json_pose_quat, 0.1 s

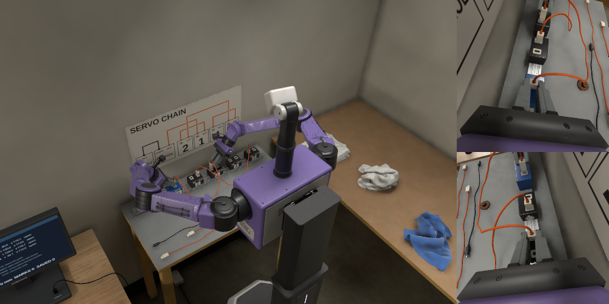R 575 -43 94, 3 66 -75, 100 -4 0, 16. L 586 191 94, -3 -66 -75, -100 4 1, 16. Base. Camera -698 775 1550, 60 -43 -67, -58 -81 0
{"right": {"position": [0.575, -0.043, 0.094], "rotation": [0.246, -0.674, -0.648, -0.256], "gripper": 0.016}, "left": {"position": [0.586, 0.191, 0.094], "rotation": [0.257, 0.649, -0.673, 0.244], "gripper": 0.016}, "base": [0.000, 0.000, 0.000]}

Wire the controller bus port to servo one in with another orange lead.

{"right": {"position": [0.576, -0.043, 0.088], "rotation": [0.245, -0.674, -0.648, -0.257], "gripper": 0.000}, "left": {"position": [0.585, 0.192, 0.087], "rotation": [0.256, 0.649, -0.673, 0.243], "gripper": 0.000}, "base": [0.000, 0.000, 0.001]}
